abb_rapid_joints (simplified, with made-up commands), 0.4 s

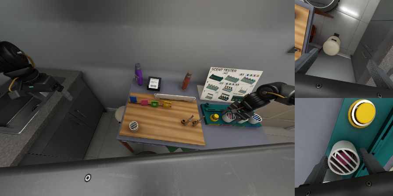R joints 70 79 -100 91 -60 -4 163, 368 -604 69, 0 0 -100, 88 47 0, 71. L joints 135 56 -130 125 -76 19 150, 415 394 337, 0 0 -100, 4 100 0, 110. Torso joints 887. Base. Camera 123 -6 712, 57 -4 -82, -8 -100 0
T_ROB_R: MoveAbsJ [70.4,78.8,-100.3,90.6,-60.4,-4.1,163.3], v10, fine, tool0;
T_ROB_R: g_MoveTo 71.0;
T_ROB_L: MoveAbsJ [135.4,56.0,-130.2,125.0,-76.1,18.9,150.2], v10, fine, tool0;
T_ROB_L: g_MoveTo 110.0;
Set_torso [886.6];
Set_base [0.0,0.0,0.0];

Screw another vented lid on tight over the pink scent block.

T_ROB_R: MoveAbsJ [70.8,78.8,-100.8,90.5,-60.5,-3.9,132.0], v10, fine, tool0;
T_ROB_L: MoveAbsJ [135.4,55.9,-130.1,125.0,-76.0,18.9,150.2], v10, fine, tool0;
